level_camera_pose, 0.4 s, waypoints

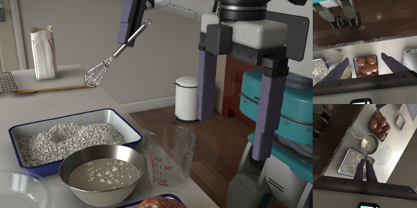R -66 153 751, -23 90 -38, -58 -44 -68, 10. L 114 230 467, 0 100 0, 43 0 -90, 128. Camera 1332, 0 38 93, 100 0 0
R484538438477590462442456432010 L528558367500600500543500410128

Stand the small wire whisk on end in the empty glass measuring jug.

R497535423489588454422463449000
